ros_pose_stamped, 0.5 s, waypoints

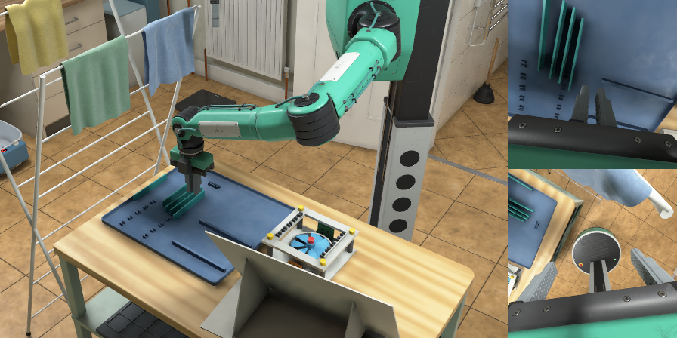R 500 -39 1297, 0 0 -100, 0 -100 0, 110. L 574 381 967, -1 0 -100, -84 55 1, 11. Base. Camera 503 1781 2018, -5 -82 -58, -100 6 1
right_pose: {position: {x: 0.4999, y: -0.0388, z: 1.2970}, orientation: {x: 1.000, y: 0.000, z: -0.001, w: 0.001}}
right_gripper: {position: 0.1100}
left_pose: {position: {x: 0.5745, y: 0.3807, z: 0.9674}, orientation: {x: 0.476, y: -0.879, z: -0.002, w: 0.002}}
left_gripper: {position: 0.0111}
base: {forward: 0.0000, left: 0.0000, turn_left: 0.000}

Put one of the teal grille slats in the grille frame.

right_pose: {position: {x: 0.4995, y: -0.0386, z: 1.2970}, orientation: {x: 1.000, y: 0.000, z: -0.001, w: 0.000}}
left_pose: {position: {x: 0.6035, y: 0.3541, z: 0.9139}, orientation: {x: 0.442, y: -0.897, z: 0.000, w: 0.000}}
